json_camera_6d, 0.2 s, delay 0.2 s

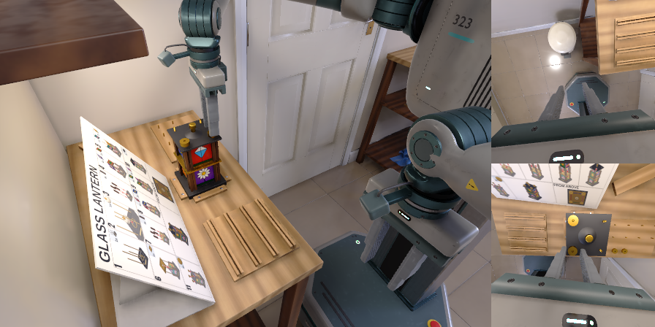R -88 -95 753, 1 75 66, -39 -60 70, 34. L 226 172 485, 1 75 66, -50 -57 65, 46. Base. Camera 630, -1 -75 -66
{"right": {"position": [-0.088, -0.095, 0.753], "rotation": [-0.919, 0.263, -0.294, -0.394, -0.601, 0.695], "gripper": 0.034}, "left": {"position": [0.226, 0.172, 0.485], "rotation": [-0.865, 0.337, -0.373, -0.502, -0.565, 0.654], "gripper": 0.046}, "base": [0.000, 0.000, 0.000]}

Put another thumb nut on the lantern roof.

{"right": {"position": [-0.113, -0.166, 0.795], "rotation": [-0.901, 0.289, -0.322, -0.433, -0.592, 0.680], "gripper": 0.034}, "left": {"position": [0.227, 0.173, 0.485], "rotation": [-0.865, 0.337, -0.373, -0.502, -0.565, 0.654], "gripper": 0.046}, "base": [0.000, 0.000, 0.000]}
